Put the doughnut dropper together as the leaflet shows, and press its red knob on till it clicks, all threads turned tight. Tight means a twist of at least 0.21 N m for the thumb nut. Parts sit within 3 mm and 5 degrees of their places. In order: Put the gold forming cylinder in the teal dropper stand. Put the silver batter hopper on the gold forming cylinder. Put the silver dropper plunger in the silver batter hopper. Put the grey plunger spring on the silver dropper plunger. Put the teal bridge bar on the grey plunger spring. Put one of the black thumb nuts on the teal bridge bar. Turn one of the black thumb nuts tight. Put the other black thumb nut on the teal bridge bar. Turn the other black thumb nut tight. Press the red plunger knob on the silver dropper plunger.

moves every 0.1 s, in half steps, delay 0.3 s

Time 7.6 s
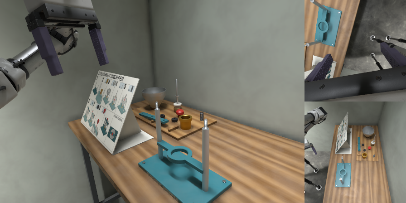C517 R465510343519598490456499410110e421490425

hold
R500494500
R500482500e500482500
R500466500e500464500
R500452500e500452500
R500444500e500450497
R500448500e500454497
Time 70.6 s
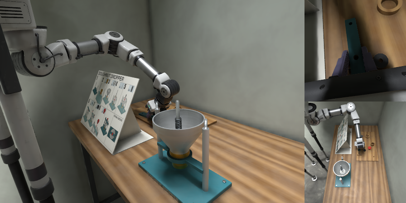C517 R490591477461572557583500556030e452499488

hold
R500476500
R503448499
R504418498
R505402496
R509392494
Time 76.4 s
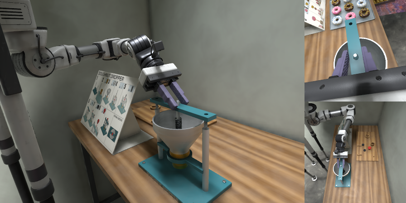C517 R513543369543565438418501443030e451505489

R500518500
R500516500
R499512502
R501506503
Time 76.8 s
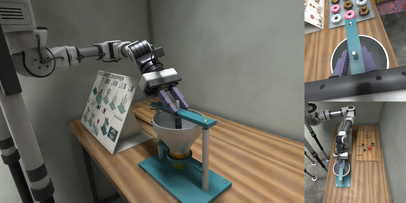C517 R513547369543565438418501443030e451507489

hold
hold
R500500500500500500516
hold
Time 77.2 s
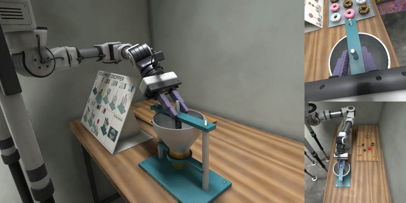C517 R513549369543565438418501443030e451509489

hold
hold
hold
hold
hold
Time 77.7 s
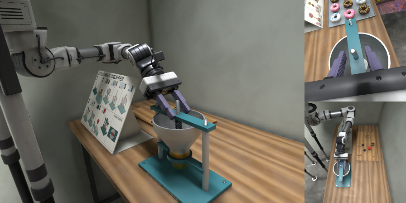C517 R513549369543565438418501443046e451509489

hold
R493482512
R484462526500498500500
R482440541500488500500
R486426550500476500500e457448525
R497420559500458500500e460440520
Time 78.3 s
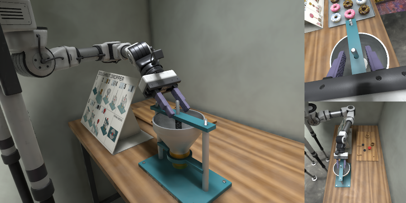C517 R512547371544565438418501443046e450508490

R508420568500444500500e468438511
R518426579499438502500e474444505
R523434589501434503500
R526450600501432503500
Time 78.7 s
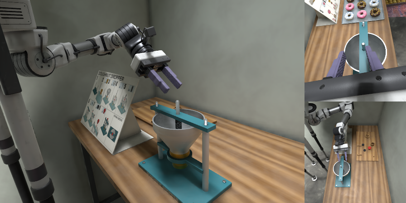C517 R510532382556565449433501426046e442498495

R526468607502432501500
R526490612500432500500
R522508614500432500500
R517526611501432503500
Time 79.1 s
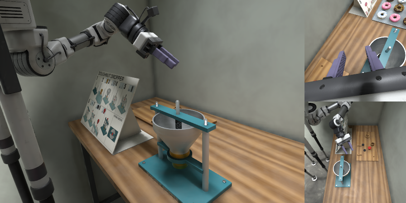C517 R515519401572566480474500404046e436486496

R514540609501432503500
R511552602501432503500
R507562597501432503500
R505570589502432501500
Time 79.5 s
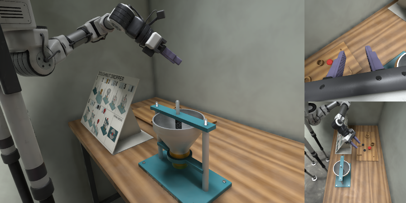C517 R520521425573567516522500402046e434481495

R501578583502432501500
R499584574499432502500
R497590566499432502500e555530470
R496596556501432503500e557502460
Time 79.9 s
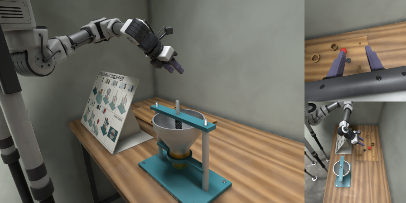C517 R521534445556567549565500424046e439482493

R494598548501434503500e561506453
R492600540499434502500e559512452
R489602533499434502500e558520451
R492596525500434500500e554546458
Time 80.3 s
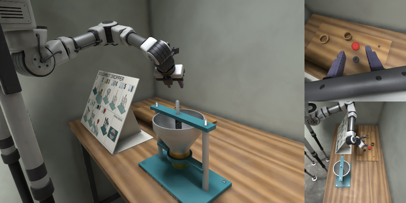C517 R521553458526567569593500464046e450487487

R491592518500438500500e545574469
R491580511499450502500e530568478
R492560505499466502500e521544480
R496530500500482500500e513520487
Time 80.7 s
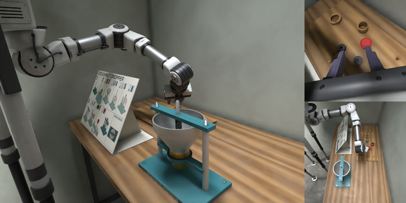C517 R519573465491568573599500512046e462492477

R498510499e502504497
R500502500e500500500
Re500498500
hold
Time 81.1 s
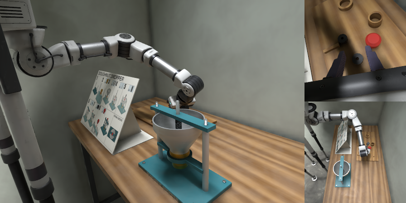C517 R518583466475568569594501533046e467503473

hold
R500516500498500499500
R498534499
R497544501
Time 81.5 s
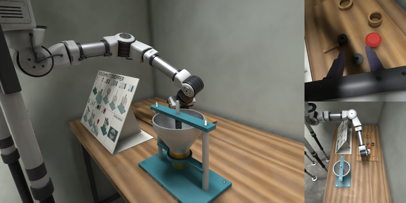C517 R518583466475568569594500533046e467503473

R498540499
R500526500
hold
hold
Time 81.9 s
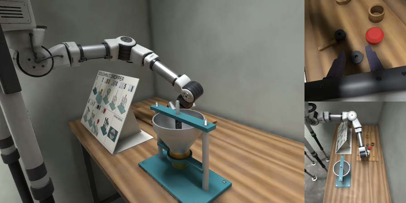C517 R518590467476568569594500533046e468506472

hold
R500498500500500500460
R500500500500500500460
R500500500500500500460
hold
R500500500500500500464
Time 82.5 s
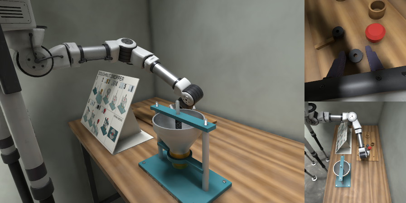C517 R518592466476568569594500533046e468508472

hold
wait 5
R500476500
R500452496500504500500
R503434483500512500500
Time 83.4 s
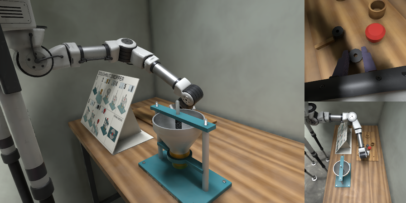C517 R518592466476568569594500533029e468508472

R504430467500520500500
R505428454500528500500e501432487
R504430444500534500500e503420476
R505432438500536500500e501426475
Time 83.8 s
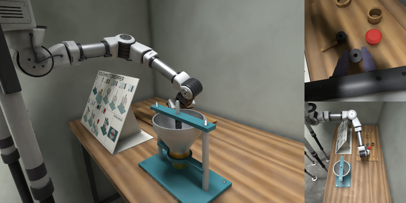C517 R518584465479569570596500529029e467502473

R505436433500538500500
R505440430500538500500
R505442426500538500500
R504444423500538500500e499474486
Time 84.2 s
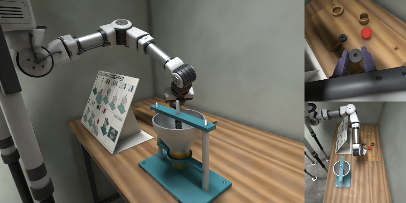C517 R519569454495568573600500506029e467487469

R504446423500538500500
R503450422500538500500
R502452419500538500500
R501454417500538500500
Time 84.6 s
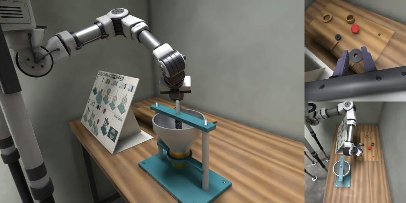C517 R520557438516568571598500478029e467479466

R501456417500538500500
R501460414500538500500
R500462411500538500500e510494476
R499466408500538500500
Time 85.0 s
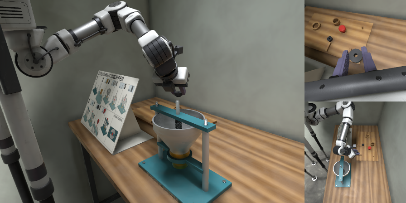C517 R520547421535568564588500452029e467473461

R499470408500538500500e518510478
R498472407498538499500e520520479
R499476406498538499500e520518475
R499480406500538500500e516502465
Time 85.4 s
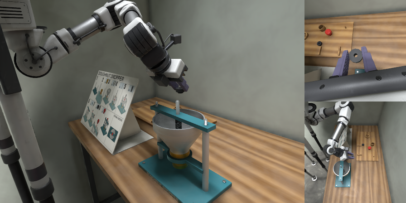C517 R520539402551568552571501430029e469470455

R498484403500538500500
R497492400500538500500
R499500401500538500500e527536467
R499512408498538499500e527548474
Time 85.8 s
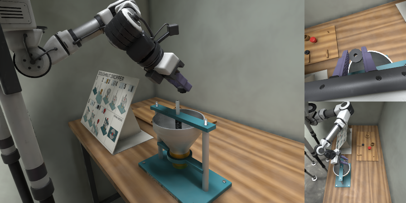C517 R519533382564568536549500413029e473472449

R499524417497536501500
R499530436500528500500
R498530457500520500500
R501520479
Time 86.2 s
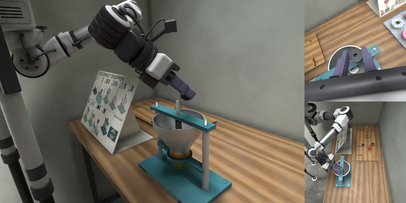C517 R518533362571568517523501403029e477478441

R499508495500504500500
hold
hold
R520500502
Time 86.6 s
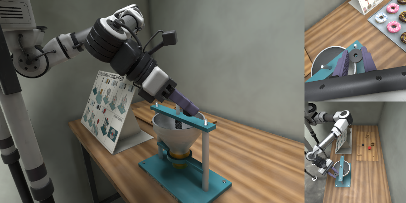C517 R518539352573568506508501400029e480481437

R537500504
R544500505
R539500505
R526504504
